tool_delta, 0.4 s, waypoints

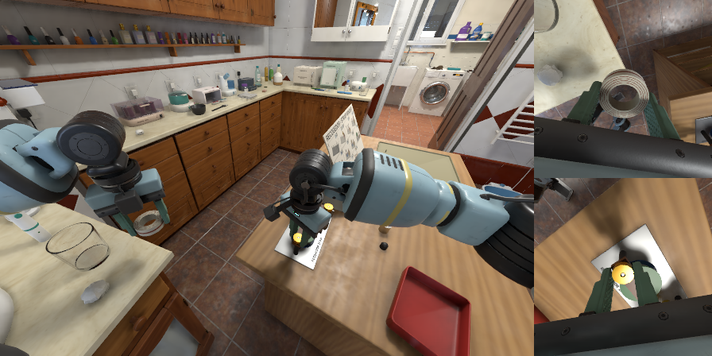R 83 406 279, -1 100 0, -63 0 78, 27. L -268 327 261, 1 100 0, 86 0 51, 56. Base. Head 9 37. Camera 488, 0 60 80, 100 0 0

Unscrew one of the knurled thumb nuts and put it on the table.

R500500500500500396490 L500500500500500500492 B500500500
